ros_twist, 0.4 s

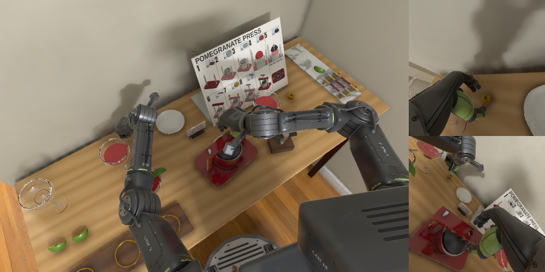R 473 -15 193, 6 -10 -99, 93 37 2, 47, tips 15 15 124, 23 78 125, 7 78 126, -10 41 60, -22 41 54. L 676 304 51, -1 0 -100, -62 -78 1, 44, tips 15 -17 124, 24 -76 125, 7 -77 125, -10 -40 66, -22 -39 59. Base. Camera 96 190 915, 48 -15 -87, -33 -94 -2

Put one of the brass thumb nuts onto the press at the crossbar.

right_twist: {linear: {x: -0.041, y: -0.132, z: 0.123}, angular: {x: 0.17, y: -0.24, z: -0.33}}
right_gripper: {position: 0.046}
right_thumb: {thumb_x: 0.000, thumb_y: 0.003, thumb_z: 0.000}
right_index: {index_x: 0.000, index_y: 0.000, index_z: 0.000}
right_middle: {middle_x: 0.000, middle_y: 0.000, middle_z: 0.000}
right_ring: {ring_x: 0.000, ring_y: -0.001, ring_z: 0.003}
right_little: {little_x: 0.002, little_y: -0.005, little_z: 0.010}
left_twist: {linear: {x: 0.000, y: -0.001, z: 0.000}, angular: {x: 0.00, y: 0.00, z: 0.00}}
left_gripper: {position: 0.044}
left_thumb: {thumb_x: 0.000, thumb_y: 0.000, thumb_z: 0.000}
left_index: {index_x: 0.000, index_y: 0.000, index_z: 0.000}
left_middle: {middle_x: 0.000, middle_y: 0.000, middle_z: 0.000}
left_ring: {ring_x: 0.000, ring_y: 0.000, ring_z: 0.000}
left_little: {little_x: 0.000, little_y: 0.000, little_z: 0.000}
cmd_vel: {linear: {x: 0.000, y: 0.000}, angular: {z: 0.000}}
